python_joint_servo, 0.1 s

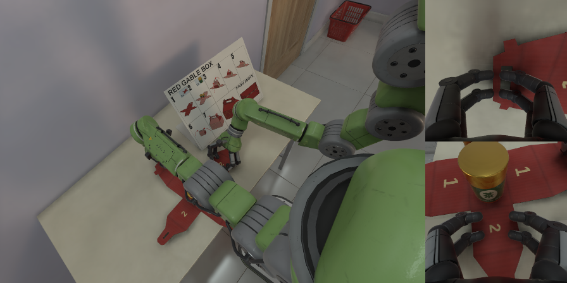R joints -6 -19 27 87 70 -102 46, 414 -4 15, 9 64 -77, 99 -14 0, 40, tips 19 -28 131, 18 28 131, -18 28 130, -18 -28 130. L joints -10 21 36 29 27 -96 38, 630 112 17, 12 0 -99, -99 1 -12, 7, tips 19 12 130, 18 -11 130, -18 -11 130, -18 13 130. Torso joints 753. Base. Camera 162 263 791, 37 -37 -85, -81 -57 -10
right.servo_j([-0.111, -0.337, 0.469, 1.523, 1.224, -1.773, 0.799])
right.gripper.move(0.040)
right.move_thumb(0.019, -0.028, 0.131)
right.move_index(0.018, 0.028, 0.131)
right.move_middle(-0.018, 0.028, 0.130)
right.move_ring(-0.018, -0.028, 0.130)
left.servo_j([-0.166, 0.374, 0.624, 0.514, 0.480, -1.669, 0.665])
left.gripper.move(0.007)
left.move_thumb(0.019, 0.012, 0.130)
left.move_index(0.018, -0.011, 0.130)
left.move_middle(-0.018, -0.011, 0.130)
left.move_ring(-0.018, 0.013, 0.130)
torso.move(0.753)
base.move(0.000, 0.000, 0.000)

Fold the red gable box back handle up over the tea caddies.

right.servo_j([-0.112, -0.336, 0.468, 1.523, 1.223, -1.771, 0.797])
right.move_middle(-0.018, 0.028, 0.131)
right.move_ring(-0.018, -0.028, 0.131)
left.servo_j([-0.176, 0.172, 0.769, 0.676, 0.456, -1.657, 0.671])
left.gripper.move(0.000)
left.move_thumb(0.019, 0.007, 0.127)
left.move_index(0.018, -0.001, 0.124)
left.move_middle(-0.018, -0.001, 0.125)
left.move_ring(-0.018, 0.002, 0.125)
